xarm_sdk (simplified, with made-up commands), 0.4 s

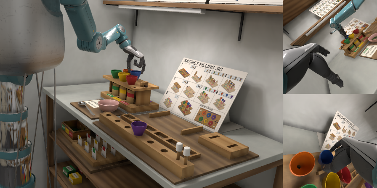R 523 -366 184, 1 0 -100, 9 -100 1, 32, tips 15 15 124, 15 80 125, 6 45 63. L 464 101 231, 27 -44 -86, -45 73 -51, 96, tips 15 12 123, 21 -106 124, 4 -106 125. Base. Camera -1029 -821 495, 93 25 -26, 28 -96 7
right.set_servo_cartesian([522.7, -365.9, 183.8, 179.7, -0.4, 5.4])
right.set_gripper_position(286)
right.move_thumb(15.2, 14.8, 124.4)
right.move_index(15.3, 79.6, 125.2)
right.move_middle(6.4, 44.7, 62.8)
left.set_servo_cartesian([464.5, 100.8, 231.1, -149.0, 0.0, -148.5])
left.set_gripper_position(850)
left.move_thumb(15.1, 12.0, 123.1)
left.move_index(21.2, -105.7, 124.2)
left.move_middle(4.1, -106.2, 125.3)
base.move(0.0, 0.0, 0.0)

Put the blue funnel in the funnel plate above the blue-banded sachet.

right.set_servo_cartesian([522.8, -365.9, 177.5, 179.7, -0.5, 5.3])
right.set_gripper_position(164)
right.move_thumb(14.2, 14.8, 124.4)
right.move_index(15.4, 78.6, 125.2)
right.move_middle(6.4, 44.5, 63.4)
left.set_servo_cartesian([464.5, 100.9, 231.5, -149.0, 0.0, -148.5])
